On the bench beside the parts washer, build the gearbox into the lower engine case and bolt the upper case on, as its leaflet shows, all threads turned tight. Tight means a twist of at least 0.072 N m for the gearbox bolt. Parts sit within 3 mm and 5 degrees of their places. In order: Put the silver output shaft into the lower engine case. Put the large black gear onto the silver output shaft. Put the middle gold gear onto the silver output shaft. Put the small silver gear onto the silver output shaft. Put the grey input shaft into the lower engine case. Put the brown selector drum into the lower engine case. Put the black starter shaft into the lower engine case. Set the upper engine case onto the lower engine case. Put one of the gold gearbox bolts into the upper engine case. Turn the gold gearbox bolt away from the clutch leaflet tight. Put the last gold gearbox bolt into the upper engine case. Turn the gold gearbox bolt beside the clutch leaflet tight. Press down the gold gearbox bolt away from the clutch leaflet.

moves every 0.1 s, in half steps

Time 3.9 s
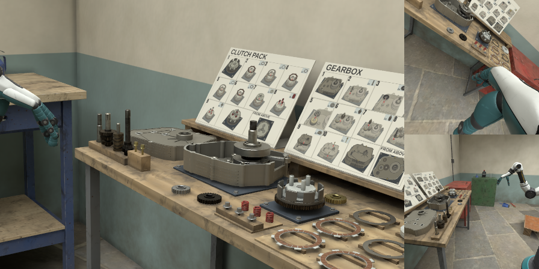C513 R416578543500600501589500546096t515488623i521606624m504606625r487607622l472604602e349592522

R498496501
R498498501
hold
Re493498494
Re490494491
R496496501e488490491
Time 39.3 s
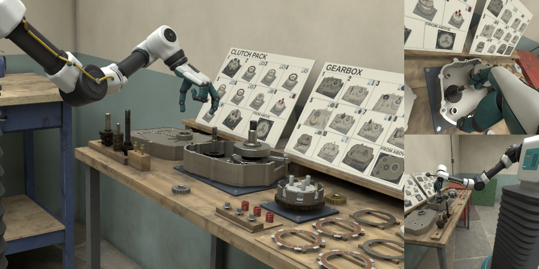C513 R503589696500600501599500484071t515504625i524590625m506590626r490540566l479540559e428564640

hold
hold
B500499500
B499496502
B497492504
B495487505
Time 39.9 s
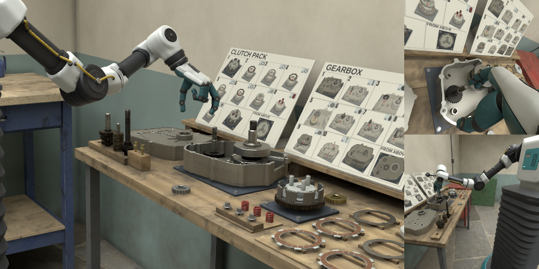C513 R503588696500600500599500485071t515504625i524590625m506590626r490540566l479540559e429564639

B494482507
B492478509
B491474511
B490470512
B489466513
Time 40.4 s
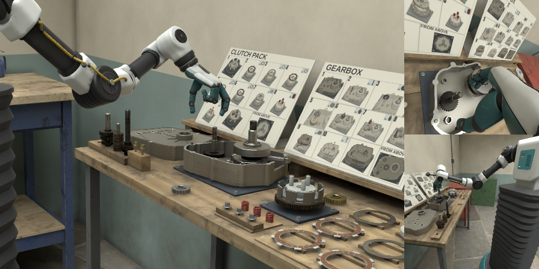C513 R511589693500600500599500488071t515504625i524590625m506590626r490540566l479540559e439564634

B488464515
R496496499 B487461516
B486459517
B485457518
B485455518
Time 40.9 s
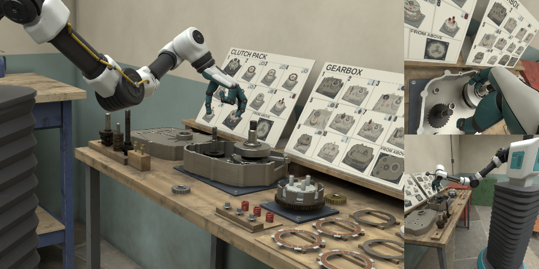C513 R522589691500600500600500493071t515504625i524590625m506590626r490540566l479540559e455564627

B485455518
B485454519
B485454519
B485455518
B485456518
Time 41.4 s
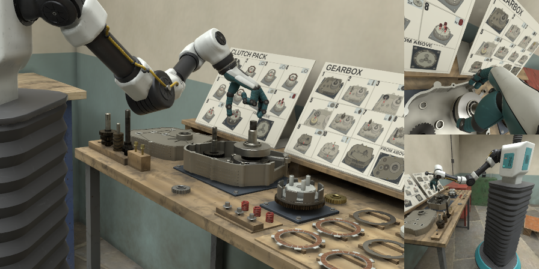C513 R538589688500600500600500501071t515504625i524590625m506590626r490540566l479540559e474564620

B485457518
B486459517
B487461516
B488464514
B489468513
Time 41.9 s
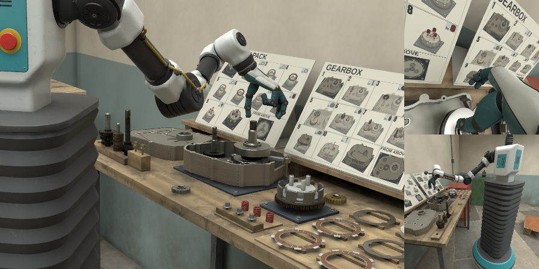C513 R552589686499600500600500507071t515504625i524590625m506590626r490540566l479540559e491564615

B490471512
B491474511
B493478509
B494483507
B496488505
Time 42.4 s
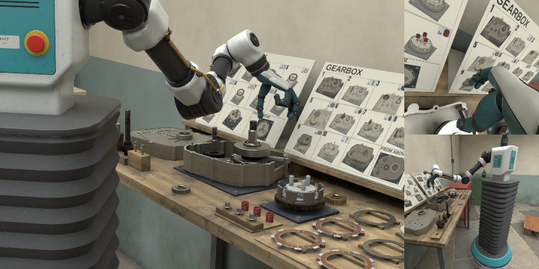C513 R560589685499600500599501511071t515504625i524590625m506590626r490540566l479540559e502564612

B497492503
hold
hold
hold
R506492485500506500500t500502500i500499500m500499500
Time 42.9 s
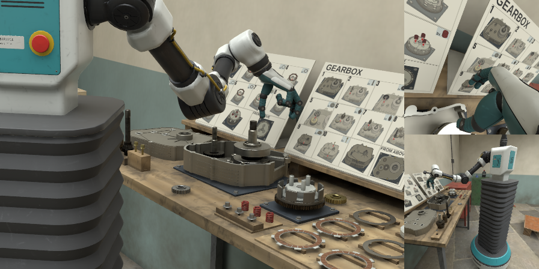C513 R560588685500600500599500511071t515504625i524590625m506590626r490540566l479540559e504565612

R519492468500512500500t500508500i499496500m500496499r500500499l500500499
R531510444500520500500t500503500i500498500m500498499r500501500l500499500
R537534427500528500500t500499500r500500501
R542544418500532500500i500501500r500500501
R544542418500532500500m500501501
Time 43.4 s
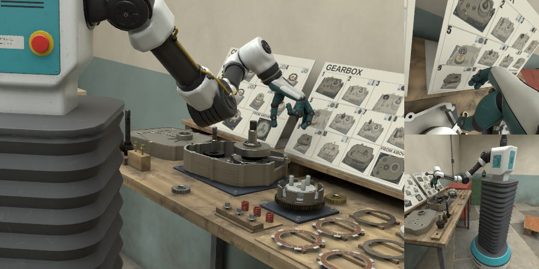C513 R569594672499600501600501492066t515506625i524588625m506588625r490540566l479539559e510567602

R544536416500530500500
R545534414500530500500
R547530413500530500500
R547526413500528500500
R548524411498528500500
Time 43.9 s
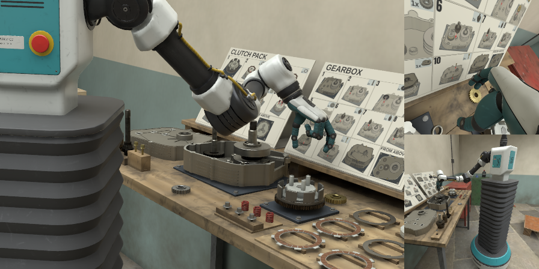C513 R581604650499600501594501466068t515506625i524588625m506589626r490540566l479539559e521566586

R546522411498528500500
R545526413500528500500
R544530418500526498500
R532540440500522500500
R517542465500516500500
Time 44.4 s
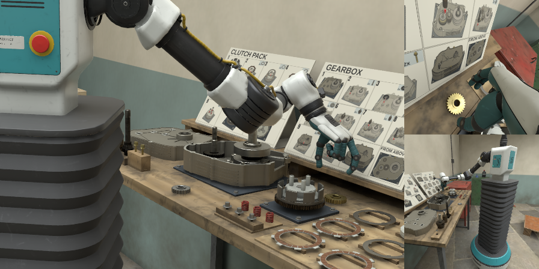C513 R592611631500600501585500447068t515506625i524588625m506589626r490540566l479539559e529561573

R503528486
hold
hold
hold
R498514500
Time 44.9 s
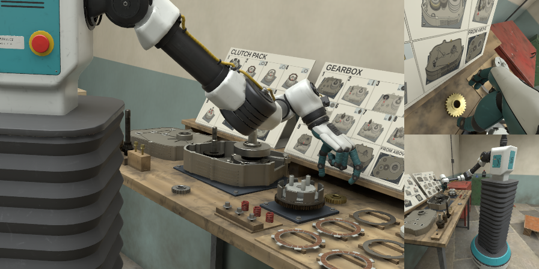C513 R593616629500600501582501443068t515506625i524588625m506589626r490540566l479539559e528562574

R498534500
R498548501
R496550501
R496546501
R498538500
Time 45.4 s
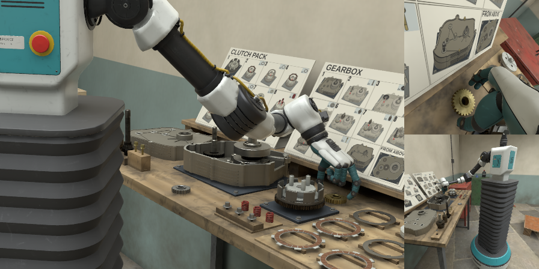C513 R593628629500600501582501443068t515506625i524588625m506589626r490540566l479539559e523567578

R498520500
hold
hold
Rt500504500i500495500m500495500
hold
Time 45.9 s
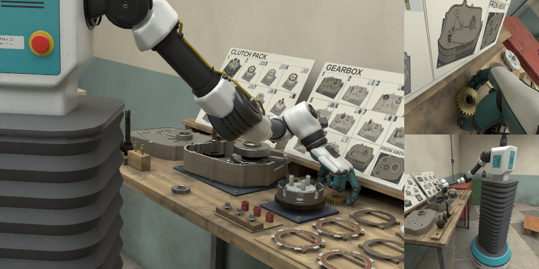C513 R594631629500600501582501443066t515506625i524587625m506587626r490540566l479539559e521568580

Rt500504500i500495500m500495500
Rt500504500i500495500m500495500
Rt500504500i500495500m500495500
Rt500504500i500495500m500494500
Rt500504500i500495500m500494500
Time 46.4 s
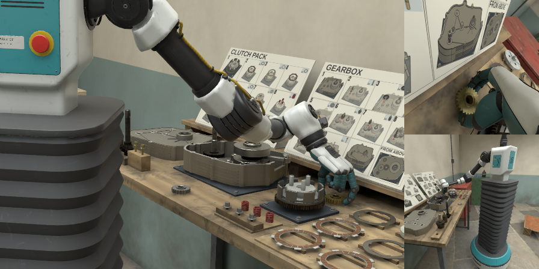C513 R594631629500600501582501443050t516513625i524578626m506578626r490540566l479539559e521568580

Rt499504500i501500500m500494500
Rt500503500i500499500m500498499
Rt500510499i499495499m500496498r500500498l500501498
Rt501518497i499491498m500493497r500500497l501500497
Rt501519497i499491499m500491498r500500497l501501497
Rt501520497i499490499m500490498r500500497l501501497
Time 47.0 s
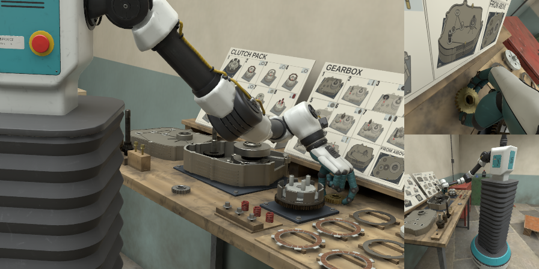C513 R593631629500600501582501443046t515515624i524577625m506576625r490540563l479540556e521568580

Rr500500497
R498492500r500500497l500500498
R498472500500494500500r500500497l500500498
R493448502500486500500
R482426506500478500500r500501497l500501498
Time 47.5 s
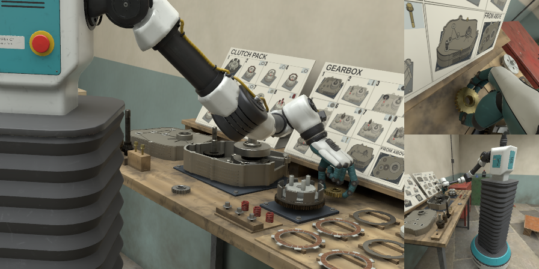C513 R593626629500600501585501447046t515515625i524576625m506576625r490540559l479540553e524566576

R470412513500470500500
R455406523500464500500
R440406534500462500500r500501499l500501499
R429414542500460500500
R425420549500460502500
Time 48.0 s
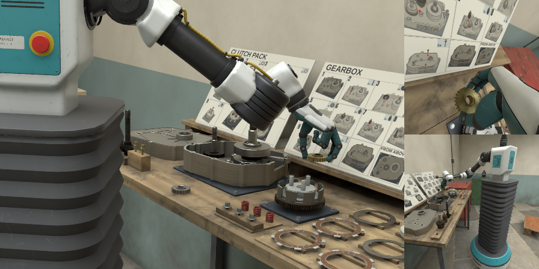C513 R580603637501600501598500478046t515515625i524576625m506576625r490542556l478542551e533557563

R424426553500460502500r499501499
R421432556500460502500
R420438560500460500500
R418442563500458500500
R417446565500460500500
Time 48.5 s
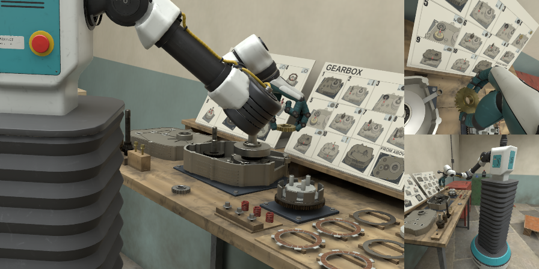C513 R562589650500600501600500510046t515515625i524576625m506576625r490542556l478542551e529561568

R417450565500460502500
R416456569500460502500
R417460572500460500500
R417466574500460500500
R416470576500460500500
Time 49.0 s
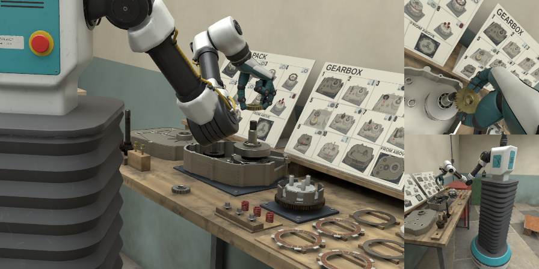C513 R539578669499600500588501547046t515515625i524576625m506576625r490542556l478542551e510574589

R416480577500460500500
R418490578500460500500
R422506579500460500500
R429522577502460500500
R445548562502462500500
